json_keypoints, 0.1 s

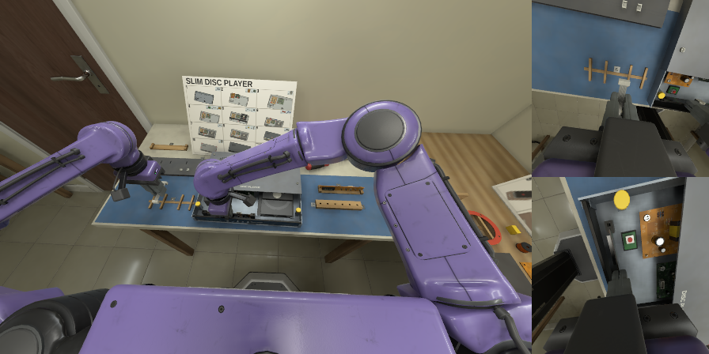R 355 138 35, 1 0 -100, 100 -3 1, 1. L 385 345 113, 0 0 -100, -3 -100 0, 11. Base. Head 2 55. Camera 122 3 589, 57 2 -82, 4 -100 0
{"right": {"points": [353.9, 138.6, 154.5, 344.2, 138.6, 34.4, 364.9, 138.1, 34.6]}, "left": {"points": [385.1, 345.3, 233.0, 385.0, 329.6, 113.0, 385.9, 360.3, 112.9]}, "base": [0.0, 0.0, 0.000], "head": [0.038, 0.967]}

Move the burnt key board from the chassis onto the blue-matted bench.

{"right": {"points": [354.0, 138.2, 164.9, 344.6, 138.3, 44.9, 364.6, 137.7, 45.0]}, "left": {"points": [385.0, 345.2, 232.8, 385.1, 334.9, 112.8, 385.6, 354.9, 112.7]}}
